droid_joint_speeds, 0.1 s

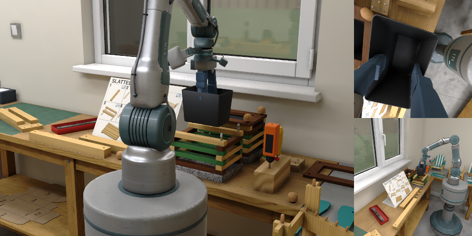R joints 10 8 114 0 59 -81, 457 -75 286, -1 0 -100, -94 33 1, 62. Torso joints 133. Base. Camera -1107 -351 647, 94 22 -27, 23 -97 0

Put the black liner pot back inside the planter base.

[-0.01, 0.12, 0.16, 0.00, -0.28, 0.01, 0.27, 0.000, 0.000, 0.000, 0.00]
